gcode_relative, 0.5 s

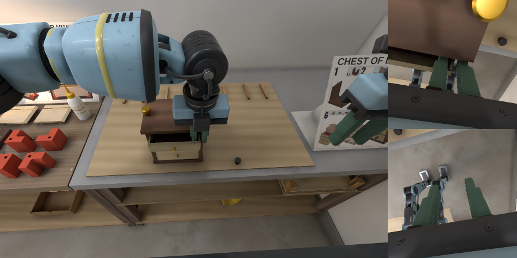R 368 -298 259, 1 1 -100, 0 -100 -1, 36. L 456 -32 161, 0 0 -100, -1 -100 0, 14. Base. Head -3 50. Camera 186 -4 518, 64 -3 -77, -5 -100 0

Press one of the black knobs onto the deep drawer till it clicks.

T2 G91 G1 X-17.6 Y25.0 Z18.1 A0.0 B-12.3 C-0.1 S36.0
